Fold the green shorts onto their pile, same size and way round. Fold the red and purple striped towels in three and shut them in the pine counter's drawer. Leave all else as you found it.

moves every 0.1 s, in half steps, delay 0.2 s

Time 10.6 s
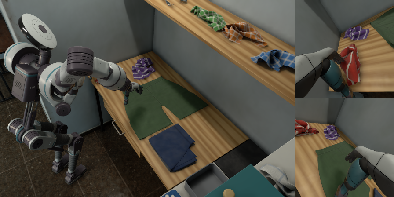C545 R481804561499600500558500581119t521486652i530630654m506630655e432663474 L403821644500600499442499418119t521514652i530370654m506370654e340860582

hold
R500494500 L500494500e504492492
R500480500e499488491 L500478500e511474477
R500462500502500499500e498474484 L500462500502500499500e509458479
R500448500e493460488 L500450500e507452492
R500442500e490450497 L500442500e512450503
R501450502e495454496 L501448502e507452502
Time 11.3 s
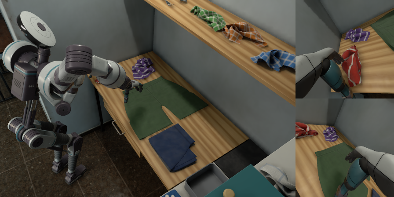C545 R482798561500600501558499581119t521486652i530630654m506630655e432660473 L404815644501600500442500418119t521514652i530370654m506370654e342855579

R501460502e505464489 L501458502e498456497
R500464500e508468487 L500464500e492458493
R500466497e511472485 L499468498e489458491
R499478498e522488476 L499480498e479464488
R498496501498500501500e521502482 L499498498498500501500
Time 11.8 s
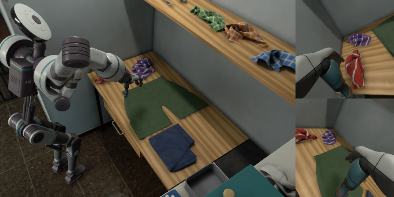C545 R482785561500600501558499581119t521486652i530630654m506630655e431649471 L404802644501600500442500418119t521514652i530370654m506370654e343842579

Re509506496
hold
hold
hold
hold
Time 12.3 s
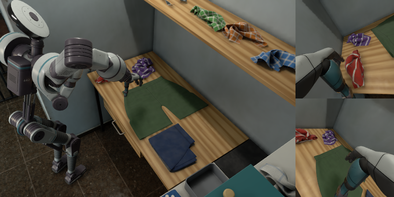C545 R482784561499600500558500581119t521486652i530630654m506630655e435648467 L404802644500600499442499418119t521514652i530370654m506370654e340837577

B499498499
B499494497
B498490495
B497487492
R502502496 B495484490
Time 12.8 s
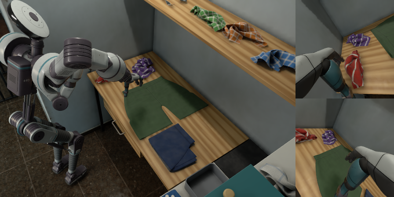C545 R482784560499600500558500581119t521486652i530630654m506630655e435647466 L405801643500600499442499419119t521514652i530370654m506370654e341837577

B495481489
B494478488
B493475486
B493472484
B492470483
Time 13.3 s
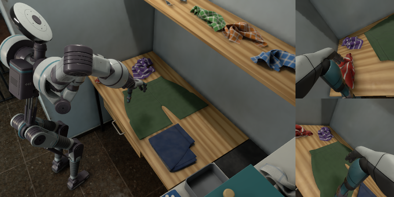C545 R489784545499600500562500579119t521486652i530630654m506630655e438648455 L415801631500600499438499421119t521514652i530370654m506370654e349837569

B492468482
B491466481
B490464480
B490463479
B490462478
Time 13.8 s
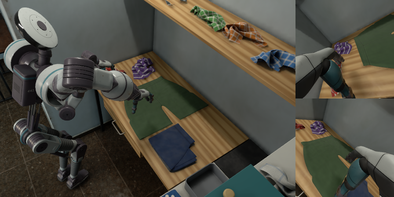C545 R500784520499600500567500574119t521486652i530630654m506630655e442648434 L432801611500600499433499425119t521514652i530370654m506370654e361837553

B490461478
B489461478
B489461478
B490461478
B490462478
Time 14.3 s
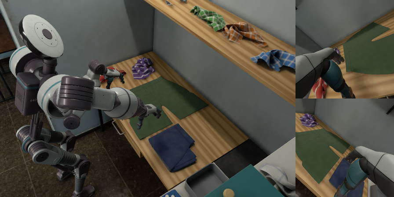C545 R511784488499600500573500569119t521486652i530630654m506630655e446648408 L451801584500600499427499431119t521514652i530370654m506370654e374837533

B490463479
B490465480
B491466481
B492468481
B492470483
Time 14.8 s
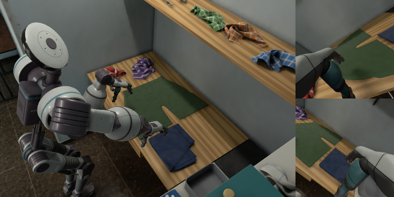C545 R518784460499600501578500563119t521486652i530630654m506630655e447648381 L465801560500600499423499437119t521514652i530370654m506370654e386837513

B492472484
B493475486
B495478487
B495481489
B496484491
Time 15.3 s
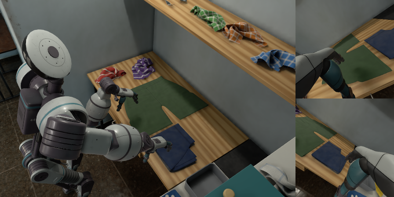C545 R523784432499600501582500558119t521486652i530630654m506630655e447648361 L476801536500600499419499442119t521514652i530370654m506370654e394837496

B497487493
B498490495
B498494497
hold
hold
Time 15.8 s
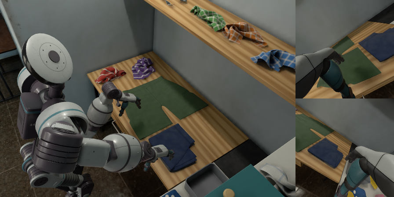C545 R524784421499600501583500555119t521486652i530630654m506630655e446648351 L481801526500600499417499444119t521514652i530370654m506370654e398837487

hold
hold
hold
hold
hold
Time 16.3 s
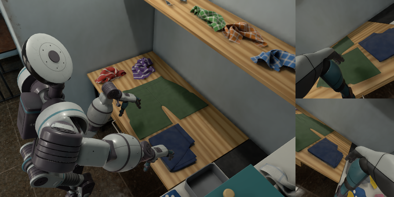C545 R524784421499600500583500555119t521486652i530630654m506630655e446648350 L481801526500600499417499444119t521514652i530370654m506370654e398837487

L504500502
L510500503500502497500e500502510
L515500504500502493500e497506517
L522502506499502491500e496508522
L530502508497504490500e498508528
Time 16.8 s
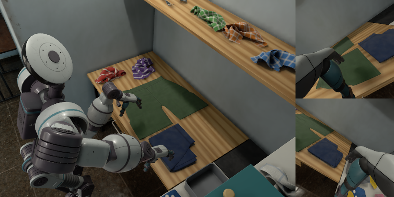C545 R524784421499600501583500555119t521486652i530630654m506630655e446648350 L482801526501600499416501445119t521514652i530370654m506370654e398837487

L536500509498504487500e498508534
L540498508495504484500e497510540
L545496507493506483500e497510547
L547496507491506481500e496510552
L551496510489506478500e492510557
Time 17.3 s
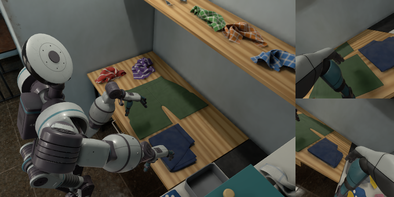C545 R524784421499600501583500555119t521486652i530630654m506630655e446648350 L492801528513599496415509448119t521514652i530370654m506370654e398840496

L551494510486506478500e493510562
L553488508482508476500e493508569
L551484510480508475500e493506575
L548480512477508475500e489504580
L540476508480510475500e484502586
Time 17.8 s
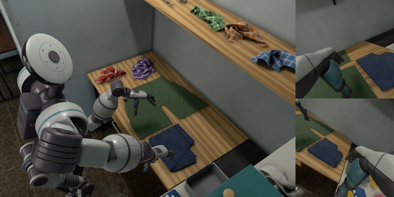C545 R524784421499600501583500555119t521486652i530630654m506630655e446648350 L507799529530594483414518452119t521514652i530370654m506370654e398842512

L526484506489512478500e473504589
L512494503495512484500e465502588
L502504503499512488500e459500587
L498506504499514491500e458496588
L496510505497514492500e456492589
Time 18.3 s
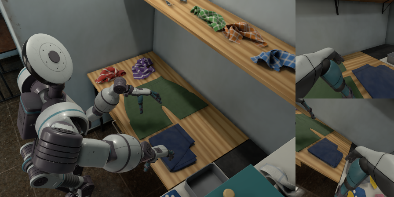C545 R524784421499600501583500555119t521486652i530630654m506630655e446648350 L515795530543585469414528458119t521514652i530370654m506370654e394842535

L494512505497512492500e454488590
L484524529499508498500e450486588
L468544568504500509500e444482583
L456554599509492519500e439478579
L447554608511490522500e439474576
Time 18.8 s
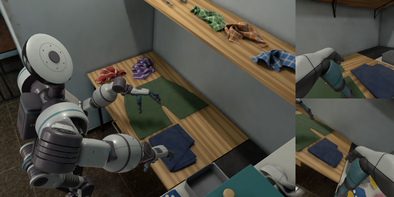C545 R524784421499600501583500555119t521486652i530630654m506630655e446648350 L512800535542584465411531466119t521514652i530370654m506370654e383839559

L444548607514490522500e440472574
L445540604514490522500e443468571
L444530600513490521500e445464567
L443524598511490519500e447464563
L441520592511490519500e448464558
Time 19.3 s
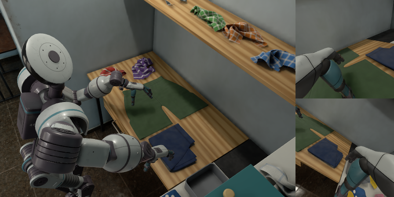C545 R524784421499600501583500555119t521486652i530630654m506630655e446648350 L498813564528594478410518460119t521514652i530370654m506370654e366833579

L443514588510490517500e452462553
L446508582512490516500e455460550
L448506575511490515500e459462545
L451500568508492514500e462462540
L454498563508492514500e466464535
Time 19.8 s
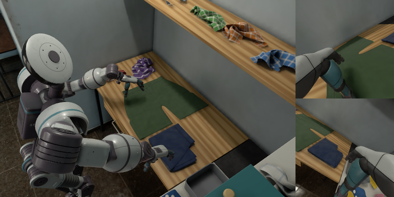C545 R524784421499600501583500555119t521486652i530630654m506630655e446648350 L482818589514598490412508453119t521514652i530370654m506370654e352823595

L457496556508492511500e468466531
L462496550507494510500e470470527
L466496542506496508500e476474522
L471494536506496508500e481476519
L476496528503496508500e486480515
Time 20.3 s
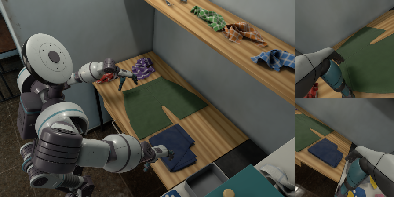C545 R524784421499600501583500555119t521486652i530630654m506630655e446648350 L470817605505600497415503448119t521514652i530370654m506370654e342813604

L484494522504496505500e489484513
L489498513
L495498506
hold
hold
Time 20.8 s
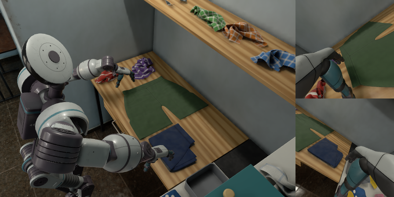C545 R524784421499600501583500555119t521486652i530630654m506630655e446648350 L465816611500600500416500445119t521514652i530370654m506370654e338809607

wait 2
R501502502
R501504502
R504506502
R505506504
R506508505
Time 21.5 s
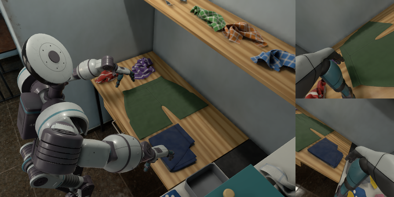C545 R524785421499600501583500555119t521486652i530630654m506630655e447648350 L465816611500600500416500445119t521514652i530370654m506370654e338809607

R508512507
R508514507500500497500
R510516507e514542468
R510516510e519542471
R512518513e521542475
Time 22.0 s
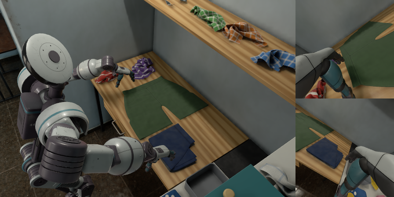C545 R526787423500600501583499555119t521486652i530630654m506630655e450653346 L465816611500600500416500445119t521514652i530370654m506370654e338809607

R513520515499500498500
R513522518
R514520519500500497500e526556471
R515522521e526564468
R516524523500500497500e529568472
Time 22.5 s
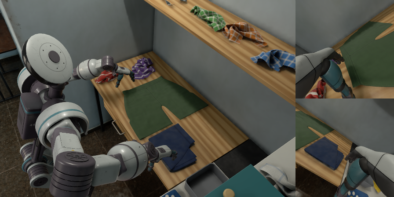C545 R530793427501600500583499555119t521486652i530630654m506630655e456664340 L465816611500600500416500445119t521514652i530370654m506370654e338809607

R514526527e531570478
R515524531500500497500e531572478
R516524533500500497500e533576481
R516522535500500497500e535578484
R515522538500500497500e536582489
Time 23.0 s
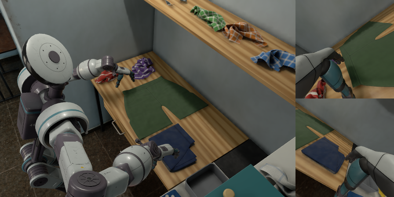C545 R534799434503600501583497555119t521486652i530630654m506630655e464683333 L465816611500600500416500445119t521514652i530370654m506370654e338809607

R517522540e536584491
R513524542500500497500e536586496
R513520545e536586499
R513518548500502497500e538588505
R511518549e537586510
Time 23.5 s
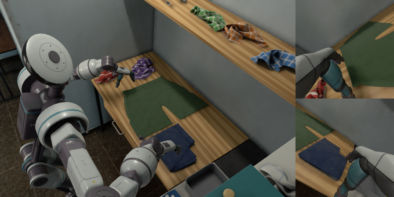C545 R538805445505600501583496556119t521486652i530630654m506630655e474705330 L465816611500600500416501445119t521514652i530370654m506370654e338809607

R510516552e539588519
R507514554
R507512557
R506512555
R504508556502502499500
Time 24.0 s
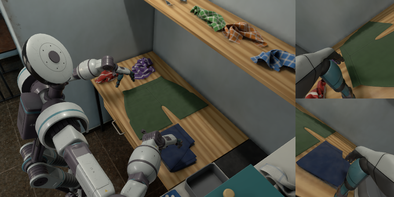C545 R541809459505600501583495555119t521486652i530630654m506630655e484729334 L465816611500600500416500445119t521514652i530370654m506370654e338809607

R502504558e531576536
R500504557
R498502558
R495500558
R494498556500502500500
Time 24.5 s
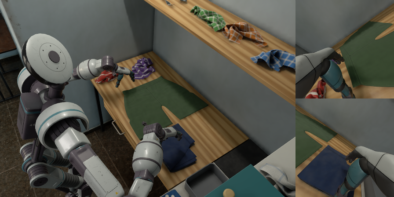C545 R542811474506600501584495554119t521486652i530630654m506630655e493751343 L465816611500600500416500445119t521514652i530370654m506370654e338809607

R493498555e523570555
R492496553500500503500e520568557
R490494551e520560557
R489492550e518552559
R488494548498500501500e517550557
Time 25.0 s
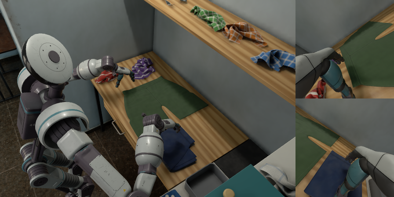C545 R540810489504600501584496554119t521486652i530630654m506630655e500770358 L465816611500600500416500445119t521514652i530370654m506370654e338809607

R489490545e514544557
R489492543500500503500e512542553
R487490539e510536552
R487492537e508534549
R488490534498500501500e509528546
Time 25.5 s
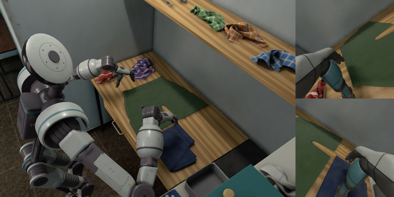C545 R537808501503600501584497554119t521486652i530630654m506630655e504782373 L465816611500600500416500445119t521514652i530370654m506370654e338808607

R488490531e507524544
R488492528500498503500e504522539
R489492525e503520535
R490492520e504516529
R492494516e503512525
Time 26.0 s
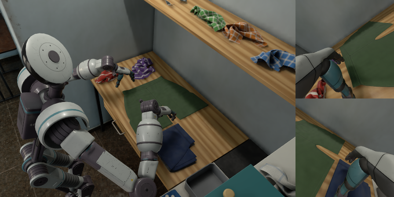C545 R533805510501600500584499555119t521486652i530630654m506630655e506790385 L465816611500600500416500445119t521514652i530370654m506370654e338808607

R493494515e502510523
R494496512498500501500e501510519
R496498508
hold
hold
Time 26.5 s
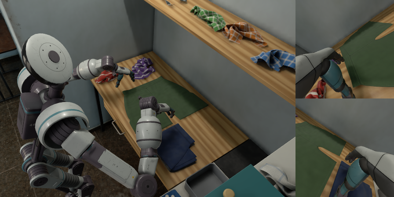C545 R531804514500600500584500555119t521486652i530630654m506630655e507793392 L465816611500600500416500445119t521514652i530370654m506370654e338809607

hold
R494504499t500503501i500497501m500497500 L500504500t500497501i500503501m500503500
R488512497t500506501i500493501m500493500 L500508500t500494501i500507501m500507500
R479518495t500510501i500490501m500490500 L500510500t500491501i500510501m500510500
R475522493t500511500i500490500m500489500 L500510500t500490500i500510500m500511500
R472524493t500510500i500491500m500489500 L500512500t500490500i500509500m500511500
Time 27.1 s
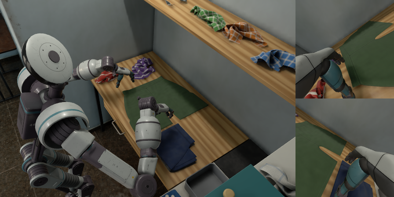C545 R530805514500600500584500555113t522491653i530624655m506625654e507794392 L465817611500600500416500445112t522509653i530376655m506375654e337809607

R471524491t500510500i500491500m500489500 L500514500t500489500i500509500m500511500
R474524492501500502500t500510500i500490500m500490500 L500514500t500489500i500510500m500510500
R474524492t500511500i500490500m500490500 L500514500t500489500i500510500m500510500
R472524493t500511500i500490500m500489500 L499514498t500489500i500510500m500511500
R472524493t500511500i500489500m500489500 L499514498t500489500i500511500m500511500
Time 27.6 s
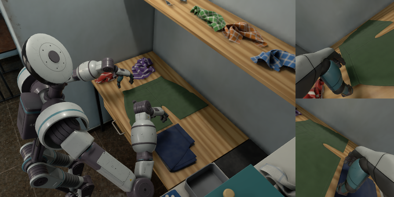C545 R522812512500600500584500554080t522508653i530608655m506608654e503797389 L465821611500600500416500445079t522492653i530392655m506392654e336810606

R472524493t500510500i500489500m500489500 L500512500t500490500i500511500m500511500
R475524493t500509500i500489500m500490500 L500512500t500491500i500511500m500510500
R475524493t500508500i500495500m500495500 L500512500t500492500i500505500m500505500
R472524493t500502500i500497500m500496500 L500514500498500501500t500498500i500504500m500503500
R472524493t500503500 L500514500t500497500
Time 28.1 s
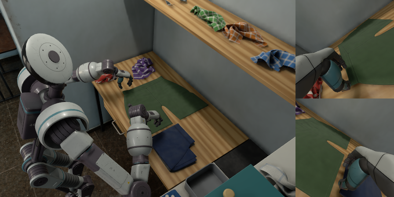C545 R516817510500600500584500554050t522522653i530592655m506592655e499800385 L464824611500600500416500445049t522478653i530408655m506408655e335811605

R472524493t500503499i500495499m500497499 L500514500t500497499i500505499m500503499
R472522493t500501500i500499500m499500500 L500514500t499500500i500500499m500501500
R472524493m500501500 L500512500t499500500i500499500
R474524492t500499500e491504487 L500512500
R474524492 L501514502
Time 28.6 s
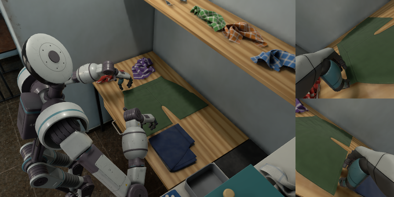C545 R508824508500600500584500555040t522527653i530587655m505588654e495803383 L464828611500600499416500445040t521473653i530413654m506412654e334812604

R472524493 L501514502
R474524494 L500512500
R478520494 L500510500
R484514495 L500508500
hold
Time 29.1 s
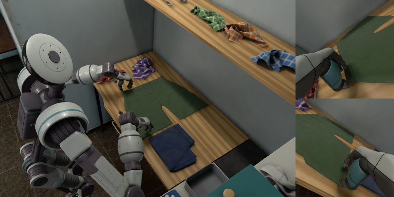C545 R501831506500600500584500554041t522527653i530588655m506589654e492805380 L465832611500600499416499445041t521473653i530411655m506411654e333813603

R497502500
hold
hold
R500510500 L500512500
R502522499 L500522497
R502528499 L502528496
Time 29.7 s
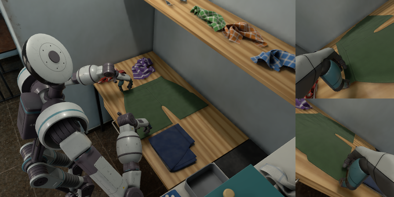C545 R499832506500600500584500554041t522527653i530588655m506589654e490806379 L465832611500600500416500445041t521473653i530411655m506411654e333813602

R502526499499500498500 L503524498503500500500
R500516500 L502516499
hold
hold
hold
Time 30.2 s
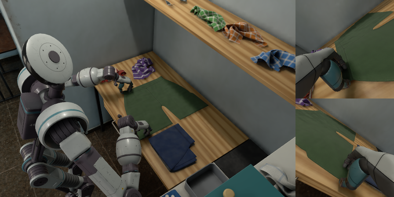C545 R499838505500600500584500554041t522527653i530588655m506589654e488807378 L465838611500600501416500445041t521473653i530411655m506411654e332815600

hold
R500502500 L500502500
R500504500 L500504500
R500506500 L500506500
R500506500 L500506500
R500506500 L500506500
R500506500 L500506500
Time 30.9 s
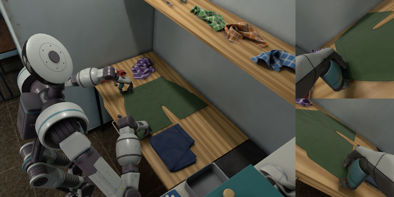C545 R499839505500600500584500554041t522527653i530588655m506589654e488808377 L465839611500600501416500445041t521473653i530411655m506411654e332815600

R500508500 L502508499
L502508499
L500506500
R500506500m500500501 L500506500
Ri501501500
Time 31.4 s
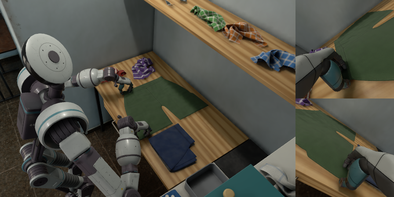C545 R499839506501600500584499554041t522527653i530588655m506589654e487808377 L465841610500600501416500445041t521473653i530411655m506411654e332816599

L500506500
L500506500498500501500
Ri500501500
hold
Li501500500
Rm499500500
R500506500500498500500 L500506500500500500500m499499500
R500506500503498498500 L500508500502500496500
R499506498504500495500 L499506498504500495500
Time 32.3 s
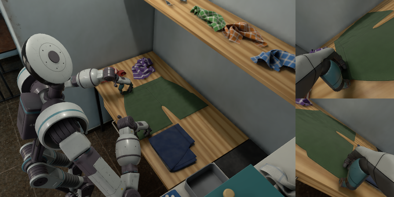C545 R499839505501600500584499554041t522527653i530588654m506589655e487808377 L465841611500600501416501445041t521473653i530412655m506411654e331816599

R499506498504500495500m500499500 L499506498502500496500t501499500
Rm501499500 L500506500503500498500t501499500i500501500m501500500
Rt500507499i500495499m501497499 L501508502502500499500t502489498i499507498m501504499
Rt501517497i500488498m501494498 Lt502480496i499513497m501507498
R503506500t503526494i500483496m500491498 Lt502476494i499514497m500508498
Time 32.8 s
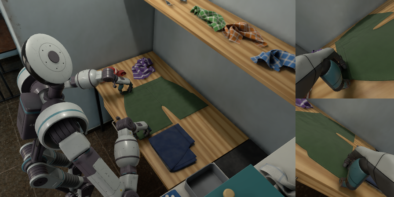C545 R499839505504600503583495555040t521528653i530589655m505588655e486808375 L465841610504600503416505445041t521473653i530412655m505411654e329816598

Rt502521495i500487497m500492498 Lt501484496m500506499
Rt499486503i500510502m500505501 Lt500497500i500503500
R500504500t498476506i500516504m500508503 L499504498t499505503i500499501m500501501
Ri500517504m499509503 L499506498t499507503i500498501
Rt499485503i500510502m499505502 Lt499507502i500498501m500501501
